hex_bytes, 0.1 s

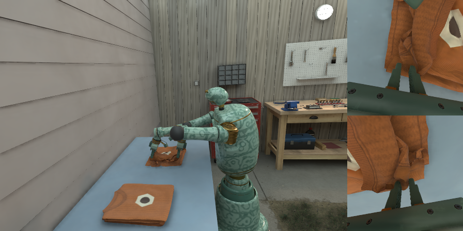R -218 662 1310, -35 94 5, -12 1 -99, 18. L -13 660 1283, -25 97 3, 13 1 99, 18. Base. Camera 723, -2 25 97, 100 7 0

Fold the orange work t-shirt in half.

7EF8107B0800800800D5F80F7E67AF800800800D5A800800800
